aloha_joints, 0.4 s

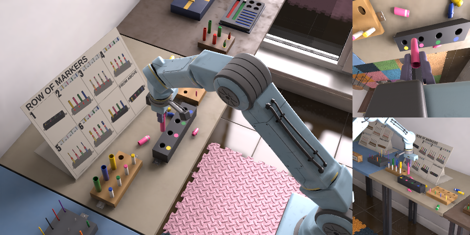R joints 6 45 -11 87 -4 57 -38, 626 -133 151, 1 0 -100, 1 -100 0, 16. Torso joints 518. Base. Camera 220 579 1207, 27 -55 -79, -89 -45 0
[0.110, 0.790, -0.199, 1.519, -0.067, 0.988, -0.657, 0.22, 0.518, 0.000, 0.000, 0.000]

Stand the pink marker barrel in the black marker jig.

[0.143, 0.793, -0.212, 1.567, -0.029, 0.933, -0.707, 0.00, 0.518, 0.000, 0.000, 0.000]
